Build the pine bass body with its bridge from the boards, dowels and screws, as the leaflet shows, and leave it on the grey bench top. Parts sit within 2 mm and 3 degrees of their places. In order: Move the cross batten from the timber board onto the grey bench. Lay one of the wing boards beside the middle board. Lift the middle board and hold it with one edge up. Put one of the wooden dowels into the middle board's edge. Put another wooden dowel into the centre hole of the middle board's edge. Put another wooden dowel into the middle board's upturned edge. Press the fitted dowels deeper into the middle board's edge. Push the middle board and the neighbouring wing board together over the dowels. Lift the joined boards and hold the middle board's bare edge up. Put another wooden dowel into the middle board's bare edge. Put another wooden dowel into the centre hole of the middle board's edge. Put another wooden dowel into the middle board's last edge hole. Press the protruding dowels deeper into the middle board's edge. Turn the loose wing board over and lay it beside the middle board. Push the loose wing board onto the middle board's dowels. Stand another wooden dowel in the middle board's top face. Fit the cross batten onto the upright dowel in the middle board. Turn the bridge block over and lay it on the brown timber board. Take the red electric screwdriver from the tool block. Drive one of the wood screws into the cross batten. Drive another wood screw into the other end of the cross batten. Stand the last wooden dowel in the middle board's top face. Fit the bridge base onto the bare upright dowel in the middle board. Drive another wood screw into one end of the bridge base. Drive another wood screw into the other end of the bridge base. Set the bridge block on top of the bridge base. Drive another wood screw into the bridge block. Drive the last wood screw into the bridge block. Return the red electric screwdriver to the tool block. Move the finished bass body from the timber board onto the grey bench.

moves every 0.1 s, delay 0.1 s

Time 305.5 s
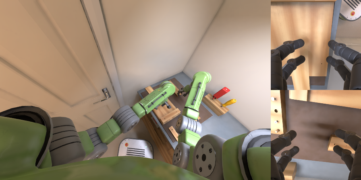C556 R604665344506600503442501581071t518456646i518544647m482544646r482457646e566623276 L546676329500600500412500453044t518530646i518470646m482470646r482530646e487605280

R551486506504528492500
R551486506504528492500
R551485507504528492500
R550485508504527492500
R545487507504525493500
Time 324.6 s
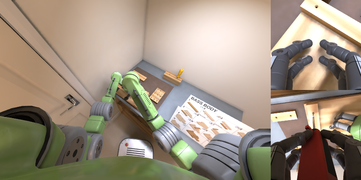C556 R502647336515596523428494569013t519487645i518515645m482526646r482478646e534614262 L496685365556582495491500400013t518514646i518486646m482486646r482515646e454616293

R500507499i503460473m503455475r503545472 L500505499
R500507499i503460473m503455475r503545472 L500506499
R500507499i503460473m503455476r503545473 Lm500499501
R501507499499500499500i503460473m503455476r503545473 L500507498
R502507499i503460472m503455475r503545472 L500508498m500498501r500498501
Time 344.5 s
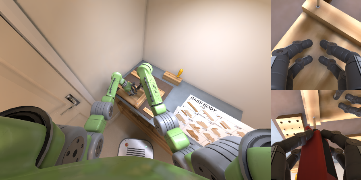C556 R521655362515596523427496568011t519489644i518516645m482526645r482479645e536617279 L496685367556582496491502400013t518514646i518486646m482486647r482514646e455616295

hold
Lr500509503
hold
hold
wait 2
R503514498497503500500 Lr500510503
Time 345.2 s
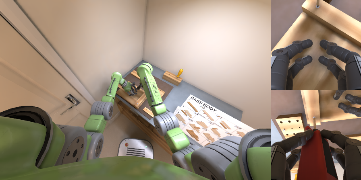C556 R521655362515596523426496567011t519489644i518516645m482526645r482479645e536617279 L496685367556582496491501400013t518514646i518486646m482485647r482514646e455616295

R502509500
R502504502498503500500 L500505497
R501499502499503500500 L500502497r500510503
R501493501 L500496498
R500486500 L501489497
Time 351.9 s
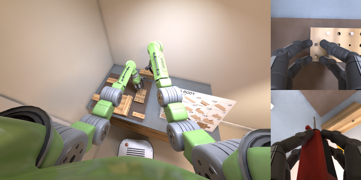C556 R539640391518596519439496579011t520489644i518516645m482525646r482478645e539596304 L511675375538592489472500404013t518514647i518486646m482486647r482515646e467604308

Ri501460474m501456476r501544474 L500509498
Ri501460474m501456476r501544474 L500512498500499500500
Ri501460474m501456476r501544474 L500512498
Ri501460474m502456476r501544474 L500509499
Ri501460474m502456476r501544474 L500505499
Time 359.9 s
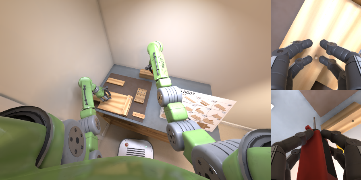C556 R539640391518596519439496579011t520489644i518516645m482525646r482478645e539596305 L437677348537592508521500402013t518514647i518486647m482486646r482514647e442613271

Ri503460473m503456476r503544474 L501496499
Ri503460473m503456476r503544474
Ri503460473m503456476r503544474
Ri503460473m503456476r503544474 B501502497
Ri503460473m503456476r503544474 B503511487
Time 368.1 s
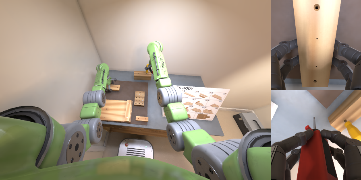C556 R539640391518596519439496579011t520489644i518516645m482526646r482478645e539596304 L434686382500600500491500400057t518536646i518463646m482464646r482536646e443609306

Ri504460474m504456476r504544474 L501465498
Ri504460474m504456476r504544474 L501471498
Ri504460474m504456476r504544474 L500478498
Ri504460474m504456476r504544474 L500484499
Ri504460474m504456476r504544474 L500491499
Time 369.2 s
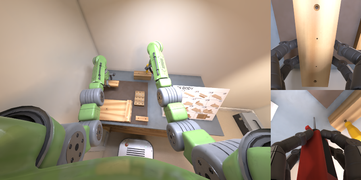C556 R539640391518596519439496579011t520489644i518516645m482526646r482478645e539596304 L433670382500600500491500400057t518536646i518463646m482464646r482536646e443602305

Ri504460474m504456476r504544474 B459500499
Ri504460474m504456476r504544474 B452500499
Ri504460474m504456476r504544474 B454500499
Ri504460474m504456476r504544474 B465500500
Ri504460474m504456476r504544474 B481500500
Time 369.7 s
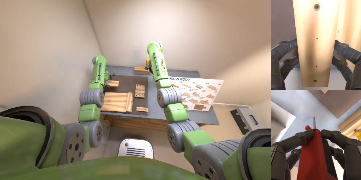C556 R539638392518596520439495579011t520489644i518516645m482525646r482478645e539597308 L433668383500600501491501400057t518536646i518463646m482464646r482536646e444603309

Ri504460474m504456477r504544474
Ri504460474m504456477r504544474
Ri504460474m504456476r504544474
Ri504460474m504456476r504544474
Ri504460474m504456476r504544474
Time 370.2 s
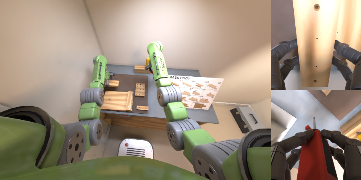C557 R539641391518597518439497579011t520489644i518516645m482526646r482478645e539596301 L434671381500600499491499400057t518536646i518463646m482464646r482536646e443602302

Ri504460474m505456477r504544474
Ri504460474m505456477r504544474
Ri504460474m505456476r504544474
Ri504460474m505456476r504544474
R501501502i504460474m505456476r504544474 L501501502
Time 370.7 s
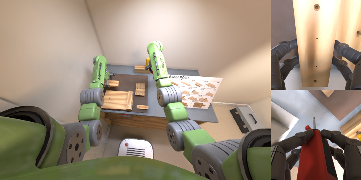C556 R539640392518596519439496579011t520489644i518516645m482526646r482478645e539596306 L434669383500600500491500400057t518536646i518463646m482464646r482536646e444602306

Ri504460474m505456477r504544474 L502499496500504500500
Ri504460474m505456477r504544474 L504497490500510500500t500468490
Ri504460474m505456476r504544474 L507497487501516500500
Ri504460474m505456476r504544474 L509498486500521500500
Ri504460474m505456476r504544474 L509499486500524500500
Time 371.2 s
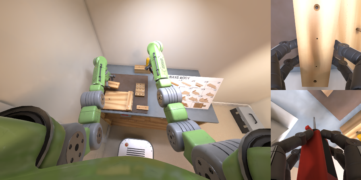C556 R539640391518596519439496579011t520489644i518516645m482526646r482478645e539597304 L435670379500600500474500403057t518536646i518463646m482464646r482536646e444604302

Ri504460474m505456477r504544474 L510500488500525500500
Ri504460474m505456477r504544474 L510501488499525500500
Ri504460474m505456476r504544474 L510500487499524500500
Ri504460474m505456476r504544474 L510501485500524500500
Ri504460474m505456476r504544474 L510500485500524500500
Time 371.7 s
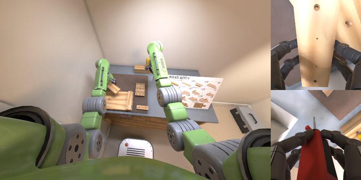C556 R539640391518596519439496579011t520489644i518516645m482526646r482478645e539596304 L440670373500600500434500425057t518536646i518463646m482464646r482536646e447608296

Ri504460474m505456477r504544474 L510500485499524500500
Ri504460474m505456477r504544474 L510500487499525500500
Ri504460474m505456476r504544474 L509502487500525500500
Ri504460474m505456476r504544474 L509502487500524500500
Ri504460474m505456476r504544474 L510502486500524499500
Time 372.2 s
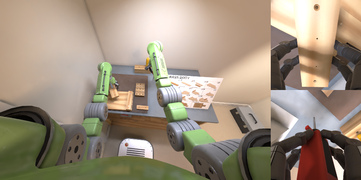C556 R539640391518596519439496579011t520489644i518516645m482526646r482478645e539596304 L445671366500600500407500463057t518536646i518463646m482464646r482536646e449612289

Ri504460474m505456477r504544474 L510502486500524499500
Ri504460474m505456477r504544474 L509503487500522500500
Ri504460474m505456476r504544474 L508504489500520501500
Ri504460474m505456476r504544474 L506509492499514500500
Ri504460474m505456477r504544474 L503515495499508500500
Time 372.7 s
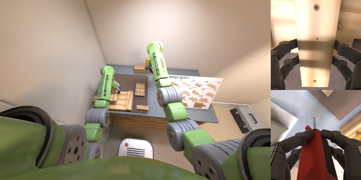C556 R539640391518596519439496579011t520489644i518516645m482526646r482478645e539596304 L450674361500600500400500503057t518536646i518463646m482464646r482536646e450616283

Ri504460474m505456477r505544474 L501513497
Ri504460474m505456477r505544474
Ri504460474m505456476r505544474
Ri504460474m505456476r505544474 L500498498
Ri504460474m505456477r505544474
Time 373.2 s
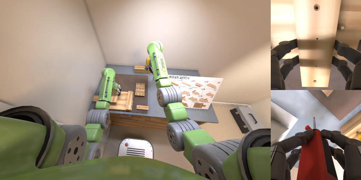C556 R539640391518596519439496579011t520489644i518516645m482526646r482478645e539596304 L451678360500600499400500507057t518536646i518463646m482464646r482536646e451618282

Ri504460474m505456477r505544474
Ri504460474m505456477r505544474 L499499498
Ri504460474m505456476r505544474 L495499495
Ri505460474m505456476r505544474 L491499492
Ri505460474m505456477r505544474 L487500488
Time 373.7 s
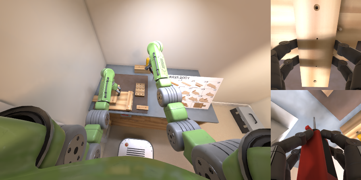C556 R539640391518596519439496579011t520489644i518516645m482526646r482478645e539596304 L449678359500600499400500507057t518536646i518463646m482464646r482536646e450618282

Ri505460474m505456477r505544474 L483500486
Ri505460474m505456477r505544474 L482500485501500500500
Ri505460474m505456476r505544474 L483500486
Ri505460474m505456476r505544474 L485501487
Ri505460474m505456477r505544474 L487500490
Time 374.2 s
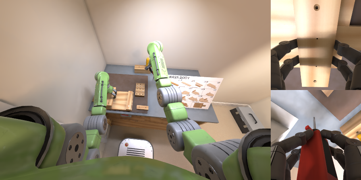C556 R539640391518596519439496579011t520489644i518516645m482526646r482478645e539596305 L440679352500600500400500507057t518536646i518463646m482464646r482536646e448620275

Ri505460474m505456477r505544474 L491502493
Ri505460474m505456477r505544474 L495503495
Ri505460474m505456476r505544474
Ri505460474m505456476r505544474
Ri505460474m505456477r505544474
Ri505460474m505456477r505544474
Ri505460474m505456477r505544474
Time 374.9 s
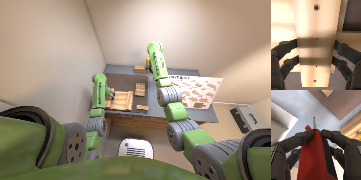C556 R539640391518596519439496579011t520489644i518516645m482526646r482478645e539596304 L437680350500600500400500507057t518536646i518463646m482464646r482536646e447621273

Ri505460474m505456476r505544474
Ri505460474m505456476r505544474
Ri505460474m505456476r505544474
Ri505460474m505456477r505544474
Ri505460474m505456477r505544474
Ri505460474m505456476r505544474
Ri505460474m505456476r505544474
Ri505460474m505456476r505544474 L500500498
Ri505460474m505456477r505544474 L500502498
Ri505460474m505456477r505544474 L501503498
Ri505460474m505456476r505544474 L501503499
Ri505460474m505456476r505544474 L500503498
Ri505460474m505456476r505544474 L500504498
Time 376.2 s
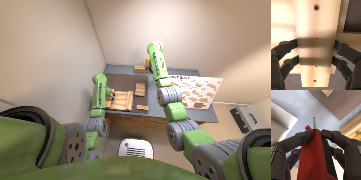C556 R539640391518596519439496579011t520489644i518516645m482526646r482478645e539596304 L437682350500600500400500507057t518536646i518463646m482464646r482536646e447622273

Ri505460474m505456477r505544474 L500508497499500499500
Ri505460474m505456477r505544474 L501513496
Ri505460474m505456476r505544474 L501516496
Ri505460474m505456476r505544474 L501518495498500500500
Ri505460474m505456476r505544474 L501520494
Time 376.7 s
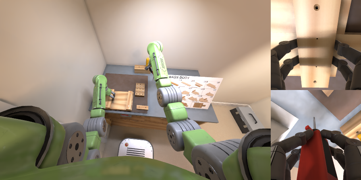C556 R539640392518596519439496579011t520489644i518516645m482526646r482478645e539596305 L436684350500600500400500507057t518536646i518463646m482464646r482536646e447622274

Ri505460474m505456477r505544474 L501522493497500500500
Ri505460474m505456477r505544474 L501524493
Ri505460474m505456476r505544474 L501526492496500499500
Ri505460474m505456476r505544474 L501528492
Ri505460474m505456476r505544474 L500528491t500467489i500546482r500453482
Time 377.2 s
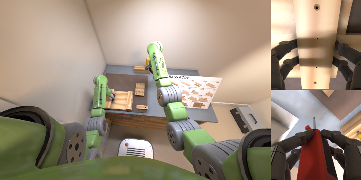C556 R539640393518596519439496579011t520489644i518516645m482526646r482478645e538597307 L436685352500600500400500507057t518536646i518464646m482464645r482536645e446623276

Ri505460474m505456477r505544474
Ri505460474m505456477r505544474 Lt500466488i500545481m500540482r500460482
Ri505460474m505456476r505544474 L502510495t500488499i500512498m500515496r500485496e500506500
Ri505460474m505456476r505544474 Lt500494503i500501505m500507501r500493501e499507500
Ri505460474m505456476r505544474 Lt500501505i500492508m500498504r500501504
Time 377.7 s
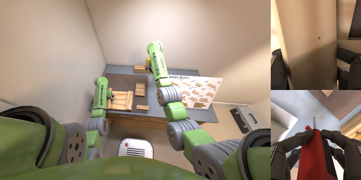C556 R539640392518596519439496579011t520489644i518516645m482526646r482478645e539596305 L436689349499600497400500507000t518512638i518499634m482495637r482506637e447624274

Ri505460474m505456477r505544474 L503512495t500507505i500487507m500491505r500508505
Ri505460474m505456477r505544474 Lt500499502i500500501m500503500r500496500
Ri505460474m505456476r505544474 L502510496t500490498i500515492m500515493r500484493
Ri505460474m505456476r505544474 L502505498500500499500t500493499i500513494m500512495r500488495
Ri505460474m505456476r505544474 L502501500t500491499i500511497m500512496r500487496
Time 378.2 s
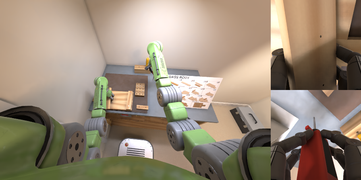C556 R539640392518596519439496579011t520489644i518516645m482526646r482478645e539596306 L436689350500600498400500507000t518510640i518495639m482495640r482507640e447624275

Ri505460474m505456476r505544474 L501497501501500499500t500496502i500502502m500506500r500493500
Ri505460474m505456476r505544474 L501496501502500500500t500498502i500499503m500501501r500498501
Ri505460474m505456477r505544474 L500496500t500504503i500490505m500492504r500508504
Ri505460474m505456477r505544474 Lt500504502i500489505m500488504r500510504
Ri505460474m505456476r505544474
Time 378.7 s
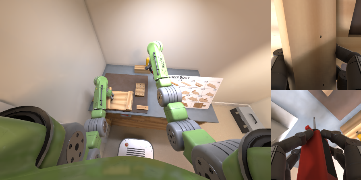C556 R539640392518596519439496579011t520489644i518516645m482526646r482478645e539596305 L437687349500600500400500507007t519514645i518491643m482493643r482509643e447624273

R500498498i505460474m505456476r505544474 L500499499
Ri505460474m505456476r505544474
Ri505460474m505456476r505544474
Ri505460474m505456476r505544474
Ri505460474m505456476r505544474
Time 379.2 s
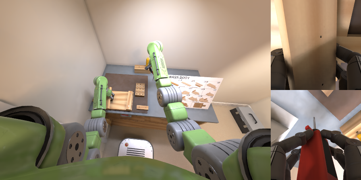C556 R539640391518596519439496579011t520489644i518516645m482526646r482478645e539596305 L437687350500600500400500507018t519518646i518484646m482483646r482516646e447624273

Ri505460474m505456476r505544474
Ri505460474m505456476r505544474 L500498499
Ri505460474m505456476r505544474 L500497499
Ri505460474m505456476r505544474 L500494499m500501500
Ri505460474m505456476r505544474 L501492498
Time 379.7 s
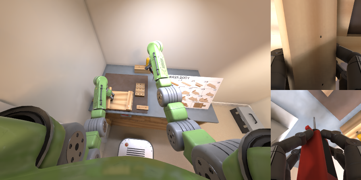C556 R539640391518596519439496579011t520489644i518516645m482526646r482478645e539596305 L437687350500600500400500507019t519518646i518483647m482483646r482517647e447624273

Ri505460474m505456476r505544474 L501489499
Ri505460474m505456476r505544474 L501488499
Ri505460474m505456476r505544474 L501488498
Ri505460474m505456476r505544474 L502489499
Ri505460474m505456476r505544474 L505491500
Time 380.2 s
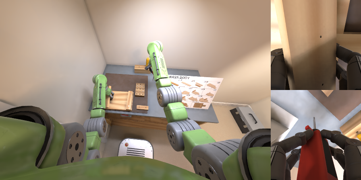C556 R539640391518596519439496579011t520489644i518516645m482526646r482478645e539596305 L437682350500600500400500507019t519518646i518483647m482484646r482517647e447622273

Ri505460474m505456476r505544474 L509492501
Ri505460474m505456476r505544474 L513495501
Ri505460474m505456476r505544474 L516497502
Ri505460474m505456476r505544474 L520498503
Ri505460474m505456476r505544474 L522498504
